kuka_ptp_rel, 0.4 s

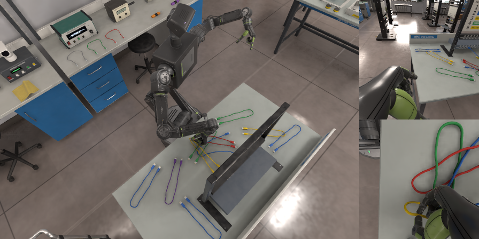R joints 40 49 -56 101 54 -116 -2, 325 -345 51, -61 -66 -44, 35 28 -89, 0, tips 18 37 107, 19 53 109, 7 44 67, -10 41 59, -21 40 54. L joints -26 65 54 103 114 -87 5, 332 422 288, -11 -63 -77, -99 17 1, 72, tips 15 12 123, 16 -105 124, 6 -44 75, -10 -40 67, -21 -39 60. Torso joints 451. Base. Camera 604 -819 1322, -30 40 -87, 85 52 -6

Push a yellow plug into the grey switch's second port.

R: PTP_REL {A1 17.75, A2 -8.70, A3 -27.48, A4 -11.51, A5 10.13, A6 0.01, A7 16.98}
R: GRIP(0.1)
L: PTP_REL {A1 0.02, A2 0.06, A3 0.08, A4 0.00, A5 0.05, A6 -0.06, A7 0.08}
L: GRIP(72.0)
